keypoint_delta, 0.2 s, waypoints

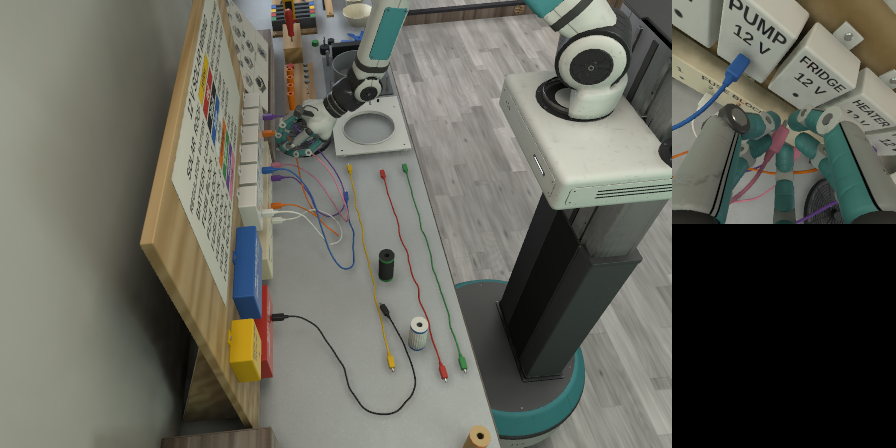R -165 798 948, -78 62 -7, 11 24 96, 22, tips 0 -19 147, 18 -5 147, 11 15 146, -11 16 147, -18 -7 146. Base. Camera 1059, -4 76 65, 100 5 0

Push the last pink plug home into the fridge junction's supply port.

R499500500501504514498496486t500500500i500500500m500500500r498483493l507515495
